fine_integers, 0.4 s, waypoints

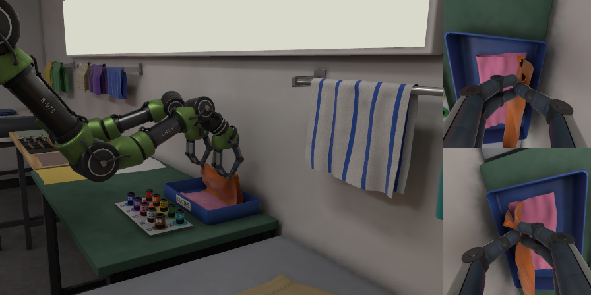R 729 -164 129, 16 -2 -99, -98 12 -16, 0, tips 0 -4 142, 12 9 145, -12 12 144. L 729 19 129, 16 0 -99, 99 0 16, 0, tips 0 5 143, 12 -8 145, -12 -7 145. Base. Camera 27 -1212 487, 53 82 -21, 84 -54 0
72927,-16407,12929,-20081,22669,-1906,0,0,-389,14249,1152,889,14513,-1151,1205,14450,72888,1948,12907,21351,21358,1747,0,0,456,14258,1152,-817,14452,-1151,-683,14497,0,0,0

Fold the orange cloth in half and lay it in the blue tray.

74599,-16340,12955,-20026,22603,-2011,0,0,136,13972,1152,126,14212,-1151,857,14333,73439,1943,12237,21288,21283,1996,0,0,-103,13982,1151,-317,14261,-1152,-184,14253,-2,-1,-3
